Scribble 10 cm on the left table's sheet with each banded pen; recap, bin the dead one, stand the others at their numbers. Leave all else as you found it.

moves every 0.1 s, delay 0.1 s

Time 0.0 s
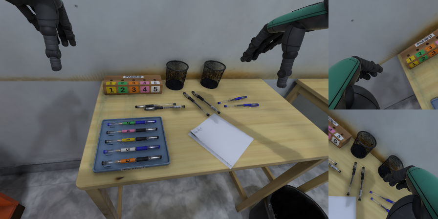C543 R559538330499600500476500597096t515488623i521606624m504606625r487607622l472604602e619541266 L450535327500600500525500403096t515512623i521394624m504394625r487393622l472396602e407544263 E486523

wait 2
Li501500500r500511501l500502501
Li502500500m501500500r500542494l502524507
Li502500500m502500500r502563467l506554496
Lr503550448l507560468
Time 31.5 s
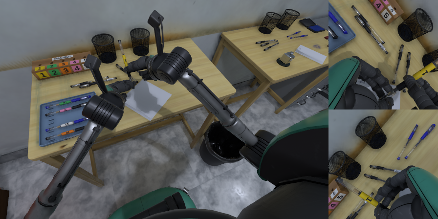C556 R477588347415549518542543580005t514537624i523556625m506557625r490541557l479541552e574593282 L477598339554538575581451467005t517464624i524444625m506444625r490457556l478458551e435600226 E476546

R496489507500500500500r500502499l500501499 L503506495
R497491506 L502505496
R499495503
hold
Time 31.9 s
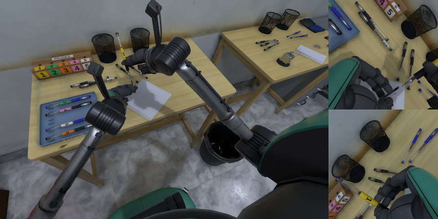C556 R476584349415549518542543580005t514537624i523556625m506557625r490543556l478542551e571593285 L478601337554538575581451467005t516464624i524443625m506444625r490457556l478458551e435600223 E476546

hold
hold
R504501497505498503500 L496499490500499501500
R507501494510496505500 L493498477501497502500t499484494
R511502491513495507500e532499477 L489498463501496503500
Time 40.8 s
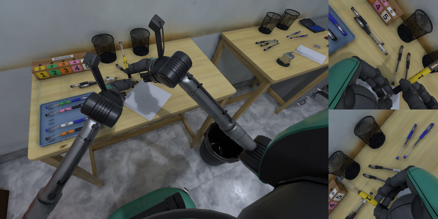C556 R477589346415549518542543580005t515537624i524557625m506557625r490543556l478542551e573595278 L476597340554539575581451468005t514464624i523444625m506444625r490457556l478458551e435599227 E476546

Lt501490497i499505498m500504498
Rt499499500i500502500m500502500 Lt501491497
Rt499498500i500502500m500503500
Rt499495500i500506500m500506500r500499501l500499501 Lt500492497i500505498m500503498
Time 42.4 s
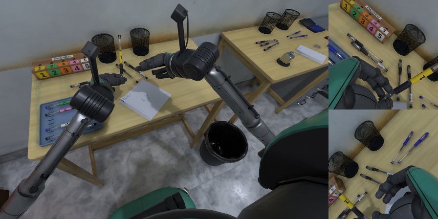C556 R488584343414549510535543583020t515529625i524564626m506564625r490540565l478539559e584591278 L467592340546553572589475462006t515465624i524444625m506444625r490457556l478458551e424594231 E476546

L466483502499508532500
L466484502500508532500e468477504
L466484502500508532500
L466484502500508531500
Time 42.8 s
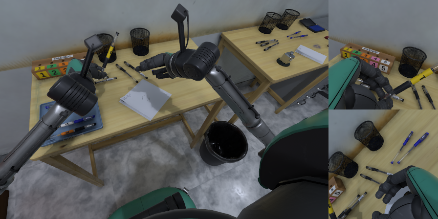C556 R488584343414549510535543583020t515529625i524564626m506564625r490540566l478539560e584591278 L452586341525571566586515452006t515465624i524444625m506444625r490457556l478458551e412586234 E476546

L466484502499509531500
L466485503499509531500
L467486504500509531500e474475492
L468488505500510531500e475475490
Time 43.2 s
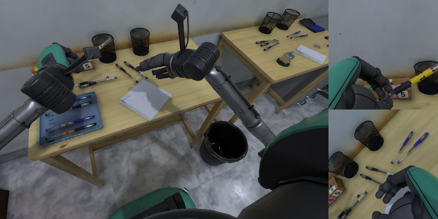C556 R488584343414549510535543583020t515529625i524564626m506564625r490540566l478539560e584591278 L436580342499577564564549441006t515465624i524444625m506443625r490457556l478458551e401577232 E476546

L468490506499511531500e478476489
L469492508498511530500e480477488
L469493510498512529500
L470494512497514529500
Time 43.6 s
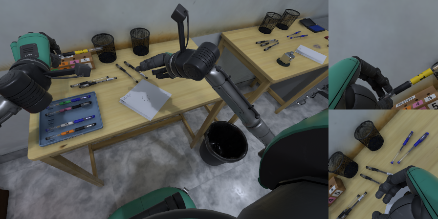C556 R488584343414549510535543583020t515529625i524564626m506564625r490540566l478539560e584591278 L422575344474572564528569433006t515465624i524444625m506443625r490457556l478458551e391567228 E476546

L471496514496515529500t501492498
L471496515496515529500
L472498516496515528500
L472499517495516528500
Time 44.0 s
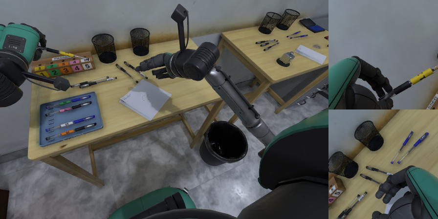C556 R488584343414549510535543583020t515529625i524564626m506564625r490540566l478539560e584591278 L409573350459562567484567428006t515465624i524444625m506443625r490457556l478458551e386558224 E476546

L473499517495516528500
L472499517495516528500
L473500517494516527500
L472499518494516527500
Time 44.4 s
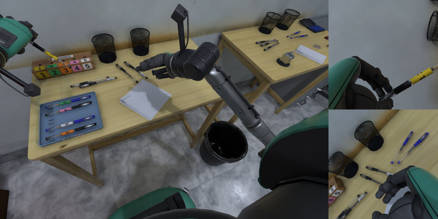C556 R488584343414549510535543583020t515529625i524564626m506564625r490540566l478539560e584591278 L397572357451548573444546431006t515465624i524444625m506443625r490457556l478458551e383550225 E476546

L473499519495515526500
L474501520495514524500
L476503523496511520500
L479504527497509516500
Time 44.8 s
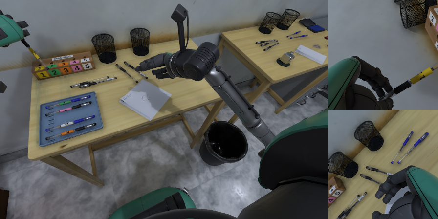C556 R488584343414549510535543583020t515529625i524564626m506564625r490540566l478539560e584591278 L386572365452536580419515444006t515465624i524444625m506443625r490457556l478458551e384538232 E476546

L484506527497506512500e517503531
L489505524498504508500e518506527
L494505513
hold
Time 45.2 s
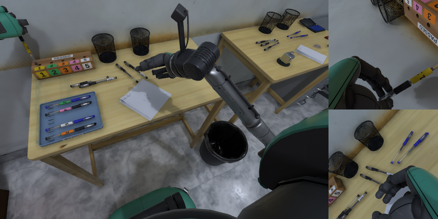C556 R488584343414549510535543583020t515529625i524564626m506564625r490540566l478539560e584591277 L378574376454531583412496452006t515465624i524444625m506443625r490457556l478458551e390538245 E476546

L500500499500500500500
hold
hold
hold
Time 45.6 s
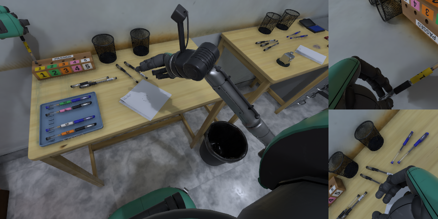C556 R488584343414549510535543583020t515529625i524564626m506564625r490540566l478539560e584591278 L378574377454530583412496453006t515465624i524444625m506443625r490457556l478458551e391538246 E476546

L502502498501499499500
L503503497502498497500
L501505497
L499504500
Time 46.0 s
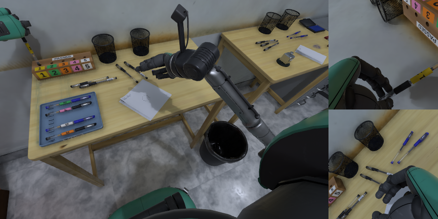C556 R488584343414549510535543583020t515529625i524564626m506564625r490540566l478539560e584591278 L379575377453530583413499451006t515465624i524444625m506443625r490457556l478458551e391539245 E476546

L498504504
L499503506501500500500
L500503502503500501500
L502502497505500502500
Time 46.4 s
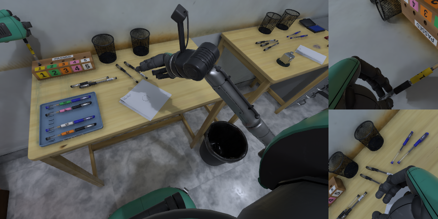C556 R488584343414549510535543583020t515529625i524564626m506564625r490540566l478539560e584591277 L378577378453529583413499451006t515465624i524444625m506443625r490457556l478458551e392542246 E476546

L500499496504500502500
hold
hold
hold
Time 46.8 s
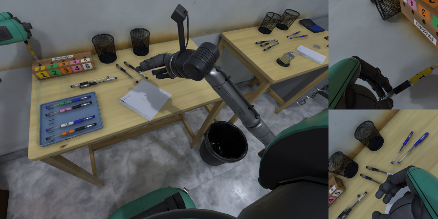C556 R488584343414549510535543583020t515529625i524564626m506564625r490540566l478539560e584591278 L378577377453525584413500451006t515465624i524444625m506443625r490457556l478458551e392545245 E476546

L506502492506501502500
L510504484513501505500
L510506478517500507500
L506506479517499507500
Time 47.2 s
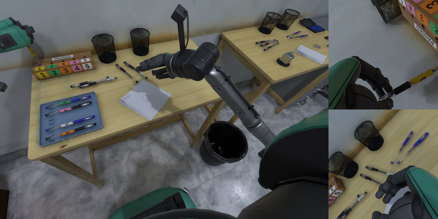C556 R488584343414549510535543583020t515529625i524564626m506564625r490540566l478539560e584591277 L381578373453514587412501452006t515465624i524444625m506443625r490457556l478458551e391553240 E476546

L502510485512499505500
L500513493
L500512499
L501510500
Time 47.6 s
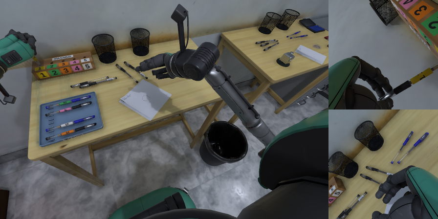C556 R488584343414549510535543583020t515529625i524564626m506564625r490540566l478539560e584591278 L382582368452499588412502452006t515465624i524444625m506443625r490457556l478458551e395569232 E476546

L500506500
hold
hold
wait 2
Rt500503499i500498499m500499499 Lt501496499i500501500m500502500
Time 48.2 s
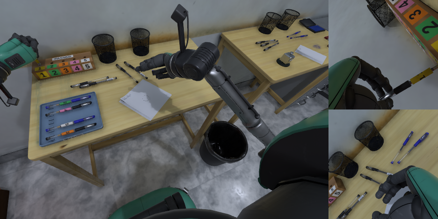C556 R488584343414549510535543583020t515529625i524564626m506564625r490540566l478539560e584591278 L382584368452499588412502452006t515465624i524444625m506443625r490457556l478458551e396571233 E476546

Rt501508498i499496499m500497499r500501498l501501498 Lt499500500i500501500m500501500
Rt500502500i500499500m500499500r499500500l501500500 Lt500501500i500499500m500499500
Rt500504499i500498500m500498500r500500499l500500499 Lt500502500i500498500m500498500
Rt500506498i500497499m500497499r500500497l500500497 Lt500502500i500497500m500497500
